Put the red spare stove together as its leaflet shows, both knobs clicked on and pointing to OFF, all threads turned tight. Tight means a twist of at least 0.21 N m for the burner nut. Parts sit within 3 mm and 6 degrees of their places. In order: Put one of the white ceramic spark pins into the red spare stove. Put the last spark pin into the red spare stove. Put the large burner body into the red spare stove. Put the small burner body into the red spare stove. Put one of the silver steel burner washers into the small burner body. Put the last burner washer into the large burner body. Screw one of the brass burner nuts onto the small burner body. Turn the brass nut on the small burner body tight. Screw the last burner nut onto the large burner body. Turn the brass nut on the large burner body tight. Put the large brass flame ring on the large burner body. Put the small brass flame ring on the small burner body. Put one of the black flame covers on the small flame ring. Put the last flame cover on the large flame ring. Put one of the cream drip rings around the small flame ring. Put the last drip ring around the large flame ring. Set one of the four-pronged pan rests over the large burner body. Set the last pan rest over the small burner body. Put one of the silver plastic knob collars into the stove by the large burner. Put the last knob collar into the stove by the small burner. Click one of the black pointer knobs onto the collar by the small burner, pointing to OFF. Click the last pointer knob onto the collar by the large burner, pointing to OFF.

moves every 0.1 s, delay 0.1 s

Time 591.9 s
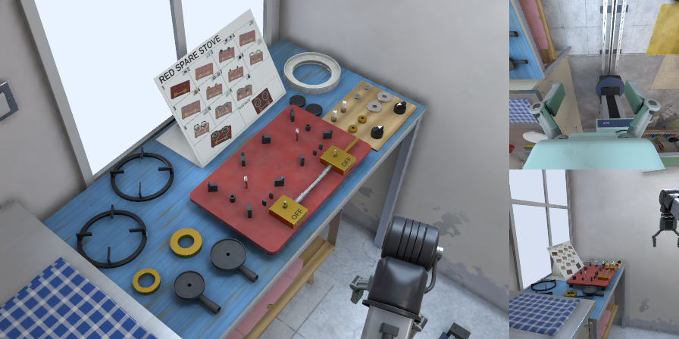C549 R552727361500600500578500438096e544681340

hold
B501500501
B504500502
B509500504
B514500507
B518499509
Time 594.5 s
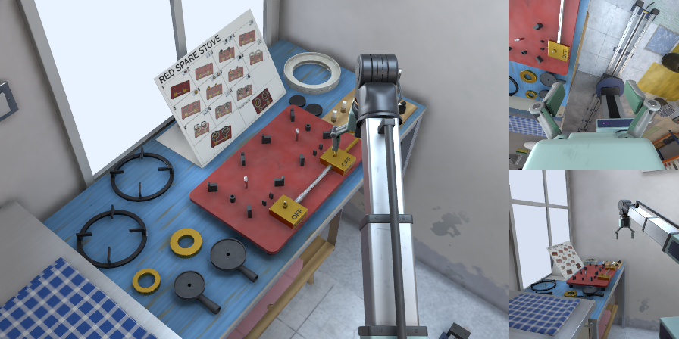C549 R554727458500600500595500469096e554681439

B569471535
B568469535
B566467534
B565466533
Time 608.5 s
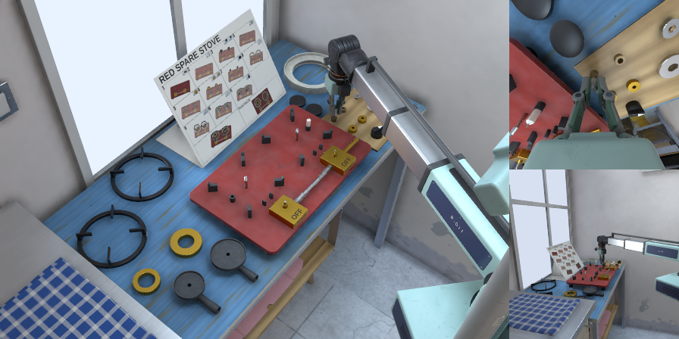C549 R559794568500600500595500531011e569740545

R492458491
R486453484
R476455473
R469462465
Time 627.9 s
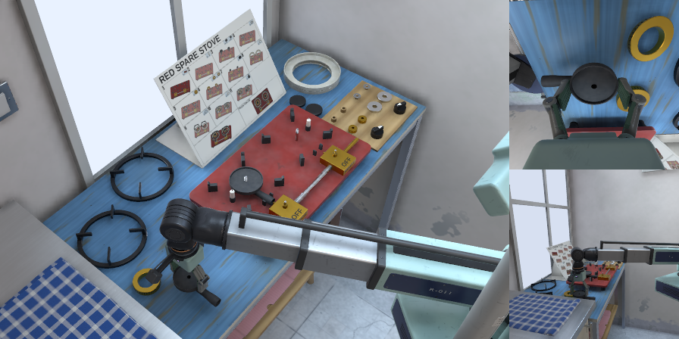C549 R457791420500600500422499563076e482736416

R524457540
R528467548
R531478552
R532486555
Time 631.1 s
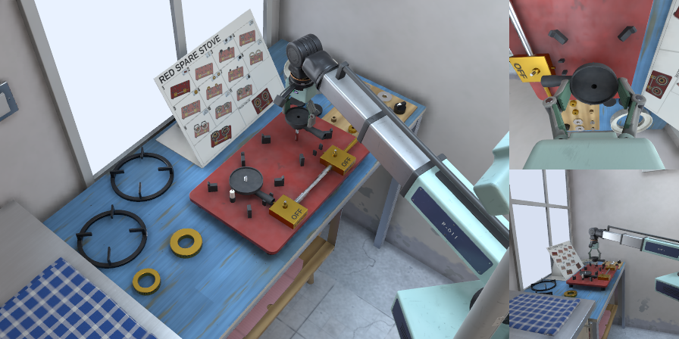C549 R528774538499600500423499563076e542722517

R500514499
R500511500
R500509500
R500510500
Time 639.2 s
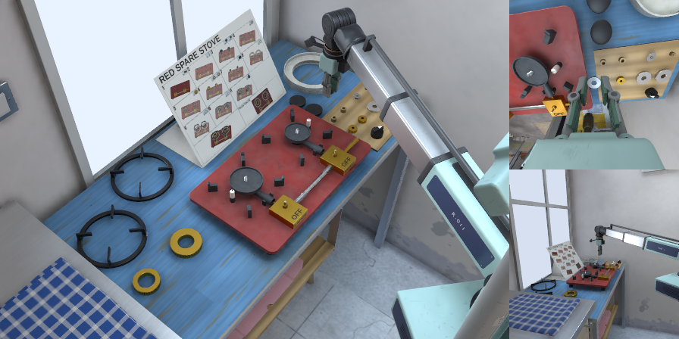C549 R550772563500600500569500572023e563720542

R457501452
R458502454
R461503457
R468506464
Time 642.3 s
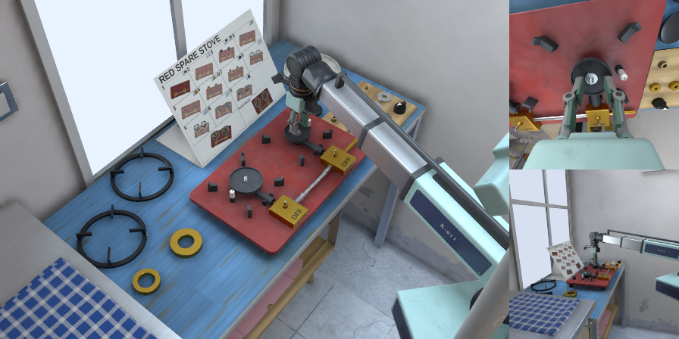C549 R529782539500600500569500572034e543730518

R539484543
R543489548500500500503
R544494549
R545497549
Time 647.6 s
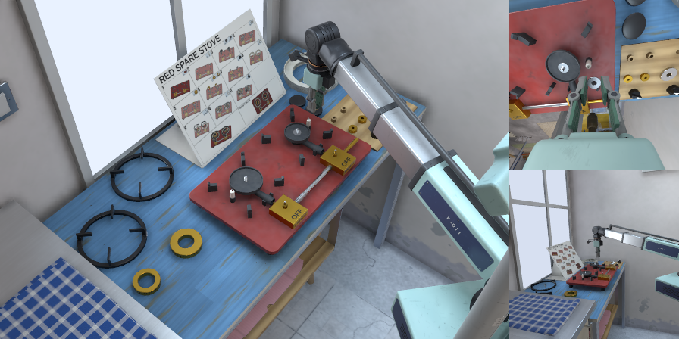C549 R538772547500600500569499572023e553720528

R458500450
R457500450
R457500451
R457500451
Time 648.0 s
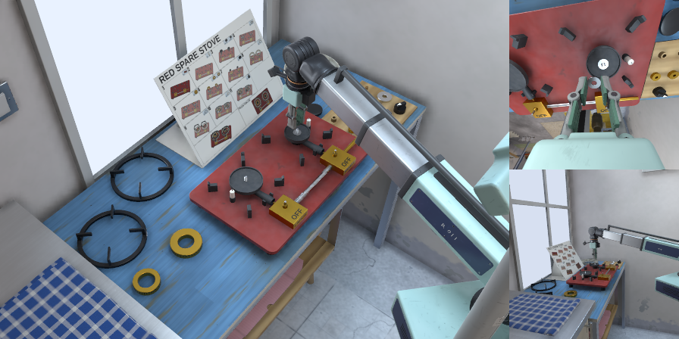C549 R524772530500600501569499572023e540720512

R458500451
R458500451
R458501451
R459501452
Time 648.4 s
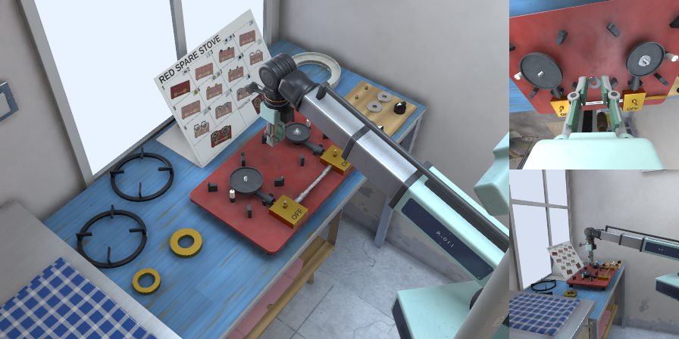C549 R509772513500600501569499572023e528720497

R460502454
R463503457
R469506464
R477507473
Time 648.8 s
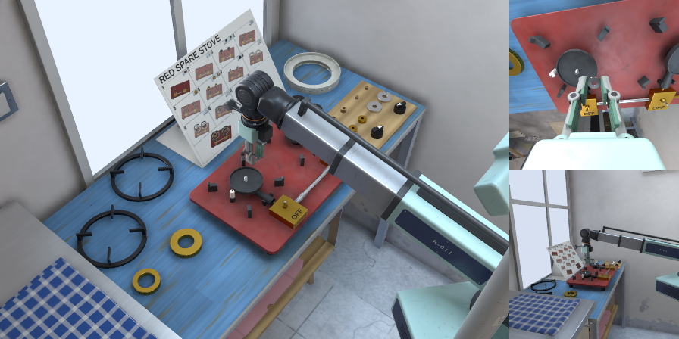C549 R495773497500600500569499572023e516721484

R486505484
hold
R498501498
hold
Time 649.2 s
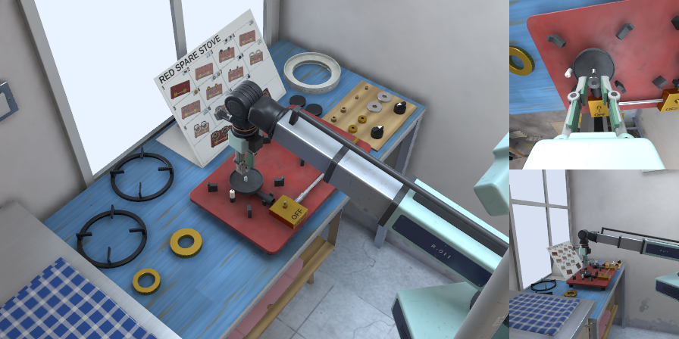C549 R490775492500600500569500572023e510723478

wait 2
R500509500
R500518500
R500523500
R501521500
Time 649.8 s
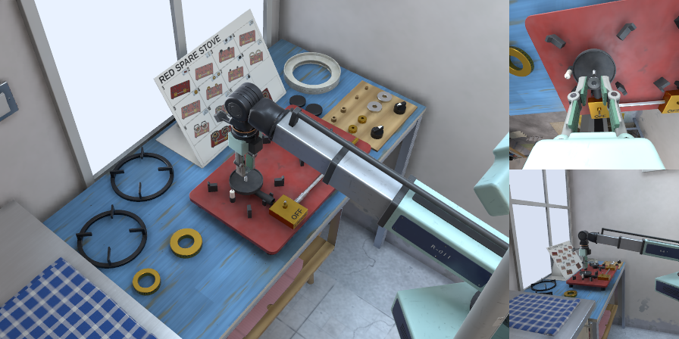C549 R490777492500600500569500572023e510725478

R501516500
R500512500
R500511500
R500510500
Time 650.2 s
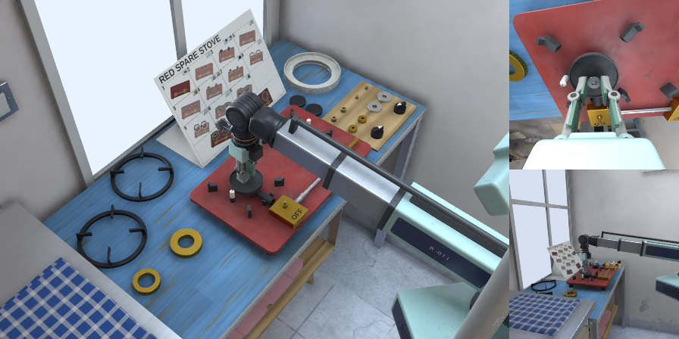C549 R491784492500600500569500572023e511730478

R500507500
hold
hold
hold
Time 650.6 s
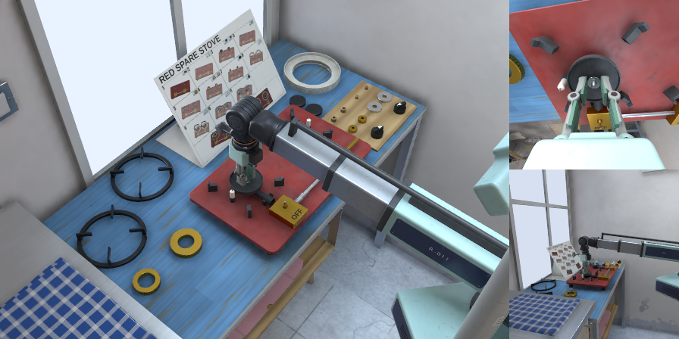C549 R490786492500600500569500572023e511733478

R500501500500500500511
hold
hold
hold
hold
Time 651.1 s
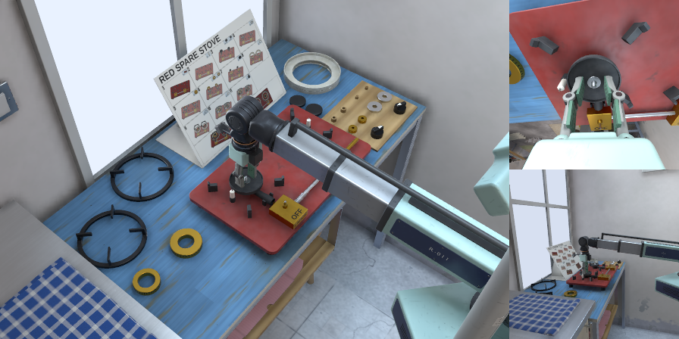C549 R490786492500600500569500572034e511733478

hold
R502489501500501500500
R506478505500502500500
R518470515500506500500
R531471526500511500500
R542478536500515500500
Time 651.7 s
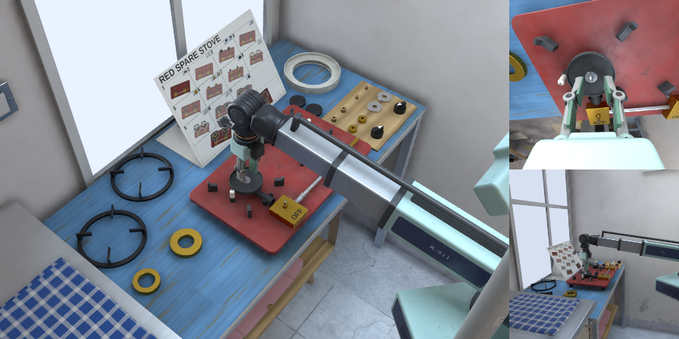C549 R493781494500600500571500570034e513728479

R547484540500516500503
R549491541500517500500
R550495542500517500500
R550498542500518499500
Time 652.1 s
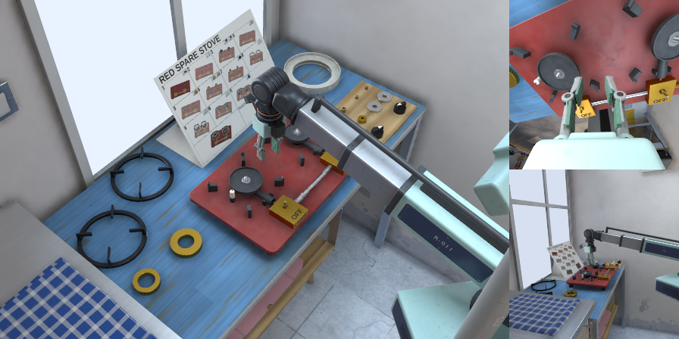C549 R508774507499600500583500556037e526722490

R550499543500518499500
R550500543500518499500
R551500543500517500500
R551500542500517500500
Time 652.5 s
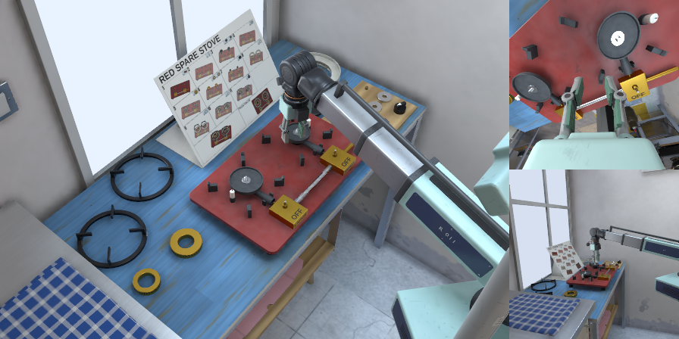C549 R525774521500600500593500537037e541722502

R550500542501517500503
R550500542501518499500
R550500543501518499500
R550500543500518499500
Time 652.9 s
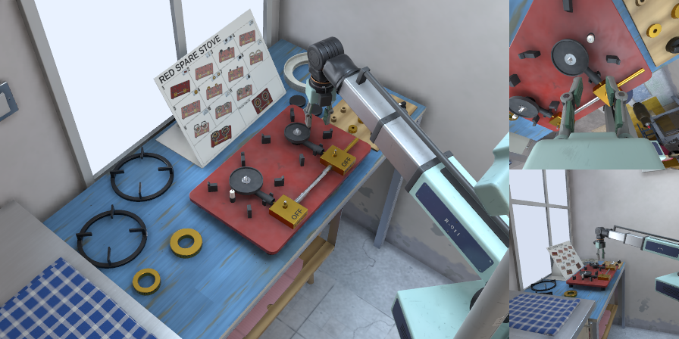C549 R543774535500600500599501517040e556722515

R550501542500517500500
R549504541500517500500
R548507541500517500500
R546513540500516499500
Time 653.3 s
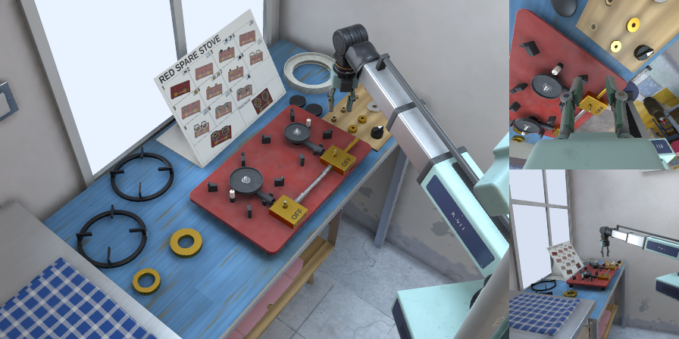C549 R558774548500600500600500499040e571722528

R544520537501515499500
R538529532501513499500
R531536526501511500503
R520536517500507500500
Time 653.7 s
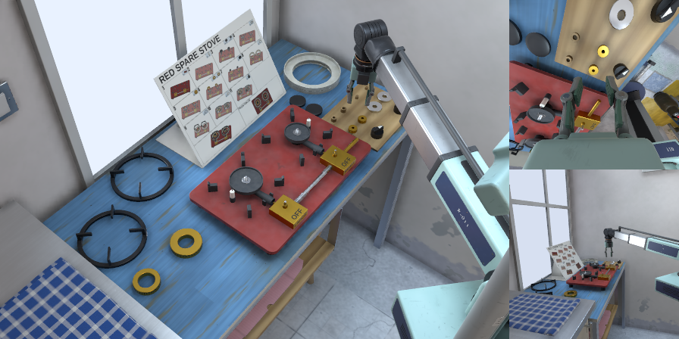C549 R575780563500600500598500478040e583727539

R511532509500504500500
R505520503
R502510501
hold
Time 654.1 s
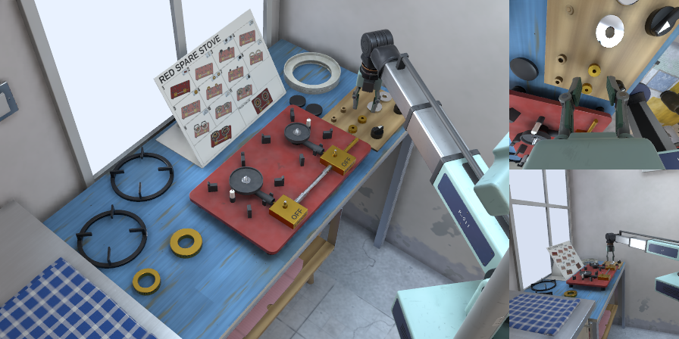C549 R581791567500600500596500471043e588737544

hold
hold
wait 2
R499507500
R499515500
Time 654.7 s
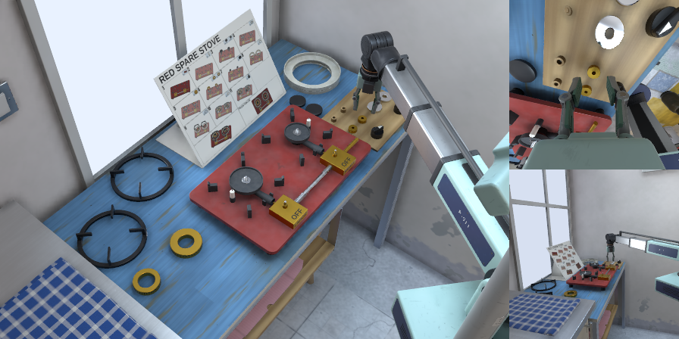C549 R581792567500600500596500471043e588738543

R499522500
R500523500
R500521500
R500518500
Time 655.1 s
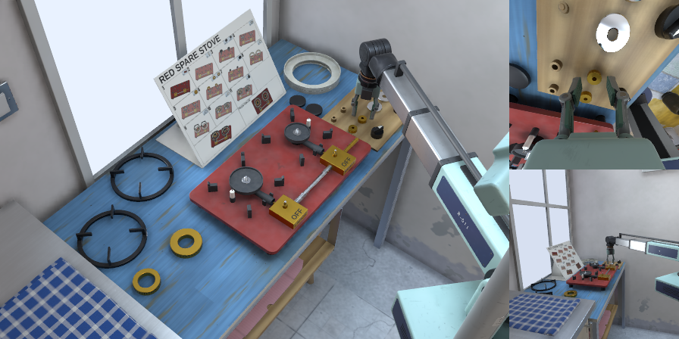C549 R581799567500600500596500471043e588743543

R500512499
hold
hold
hold
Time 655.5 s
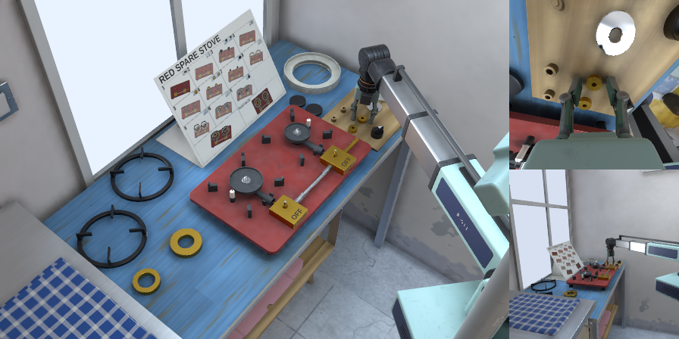C549 R581803567500600500596500471043e588747543

R500500501500500500460
R500500501500500500460
R500500500500500500460
hold
R500500500500500500473
hold
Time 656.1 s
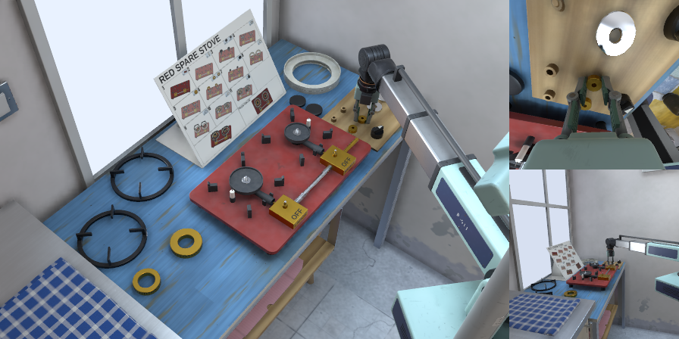C549 R581803567500600500596500471025e588747543

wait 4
R500489500
R500477500
R499459499500498500500
R497447498500495500500
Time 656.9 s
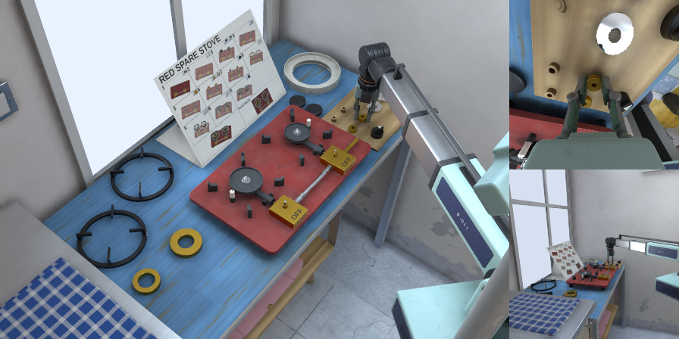C549 R581800567500600500596500471025e588744543

R493439496500487500500
R488439493500477500500
R482448490500466500500
R478461487500458500500
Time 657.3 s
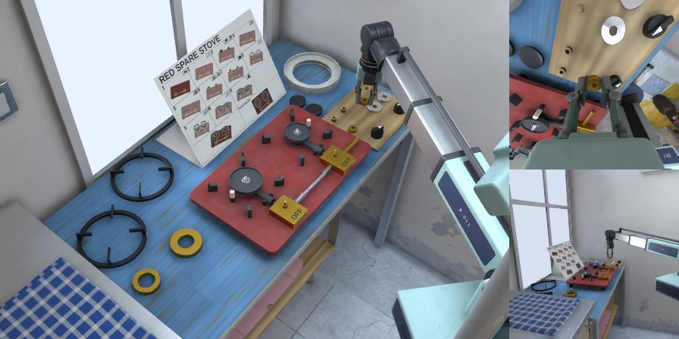C549 R579781566500600500599500484025e586728542

R476477486500453500500
R475489485500452500500
R475496485499451500500
R474498485499451500500
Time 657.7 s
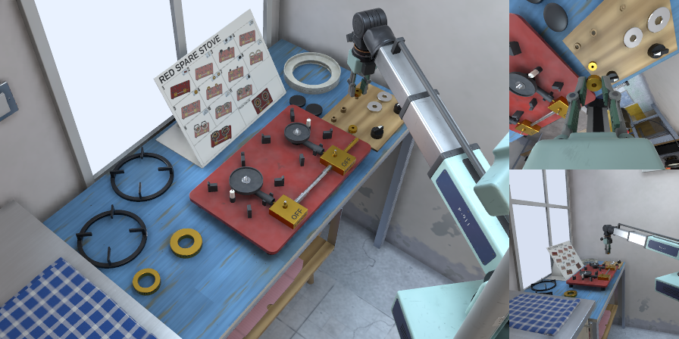C549 R572771562500600500596500529025e579719538

R474499485500451500500
R474500486500451500500
R474500485500451500500
R475500486500451500500
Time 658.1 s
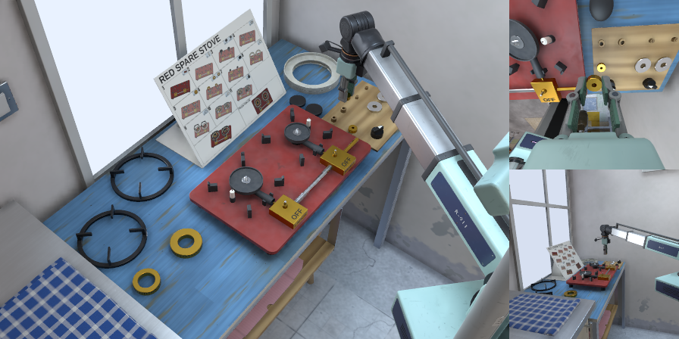C549 R562770557500600500558500582025e572718534

R475500485500451500500
R475500486500451500500
R474500485500451500500
R474500485500451501500
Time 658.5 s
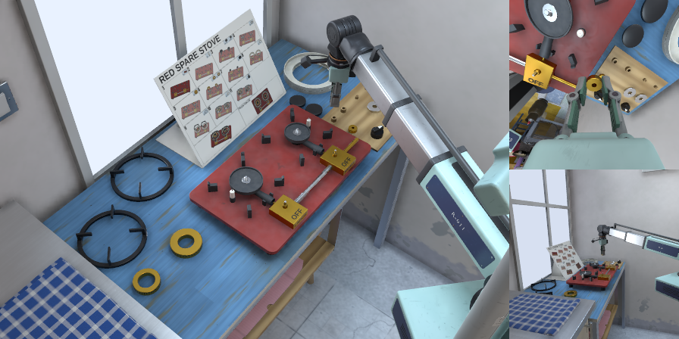C549 R553770552500600500503500600025e564718530

R474500485500451501500
R475500485500451500500
R475500486500451500500
R474500485500451500500
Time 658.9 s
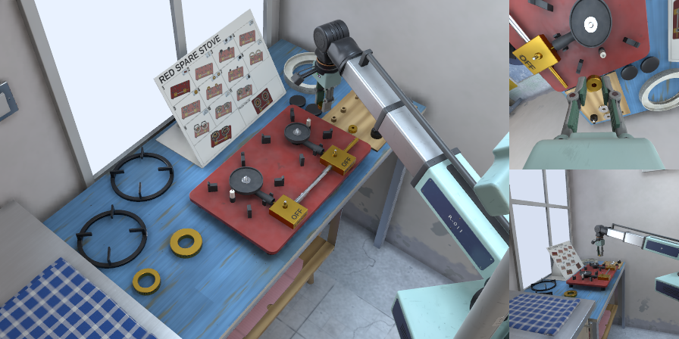C549 R544770547500600500447500585025e556718525

R475500486500451500500
R475501485500452500500
R476502486500453500500
R477503487499455500500
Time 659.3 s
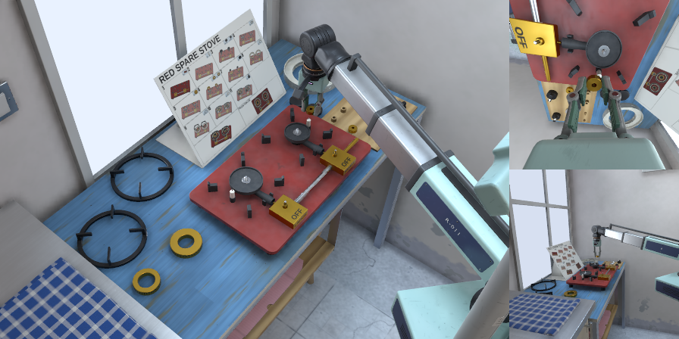C549 R535770542500600500409500542025e549719521

R480505489500463500500
R485506492500472500500
R491505495500483501500
hold
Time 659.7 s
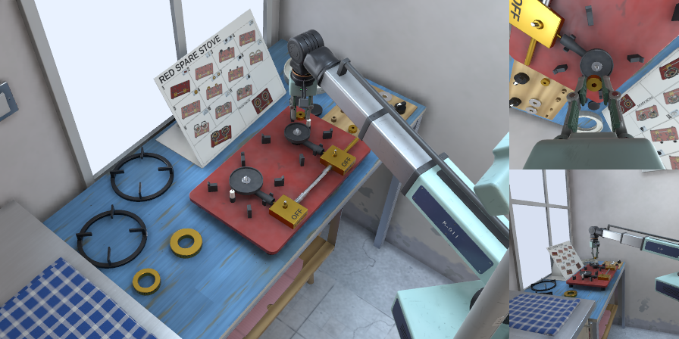C549 R528772538500600500400500497025e542720518

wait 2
R500500500
hold
R500505500500500499500
R500513500
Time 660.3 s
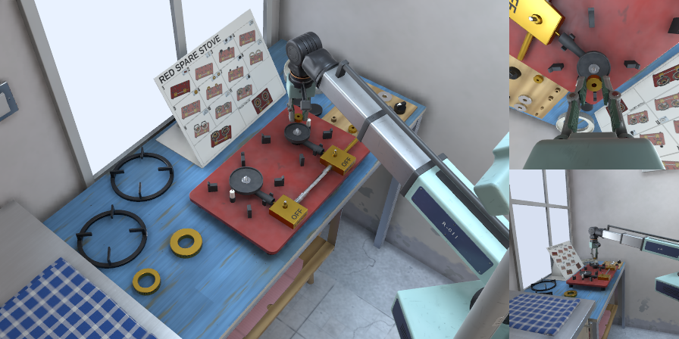C549 R527772537499600500401499490025e542721518

R500521500
R501524500
R501522499
R500516499
